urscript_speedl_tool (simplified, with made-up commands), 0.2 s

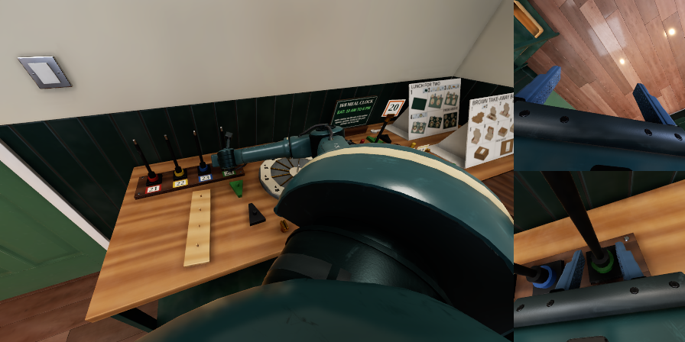R -138 454 620, -21 58 78, 97 1 26, 48. L -473 286 -277, -1 100 0, -50 0 -86, 110. Base. Head -53 40. Camera 507, 0 64 77, 100 0 0

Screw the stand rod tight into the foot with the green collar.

right: speedl(in_tool([0.005, 0.002, -0.001, 0.87, -0.01, -0.63]), a=5)
right: rq_move(145)
left: speedl(in_tool([0.000, 0.000, 0.000, 0.00, 0.00, 0.00]), a=5)
left: rq_move(0)
set_base([0.000, 0.000, 0.00])
set_head([0.00, 0.00])
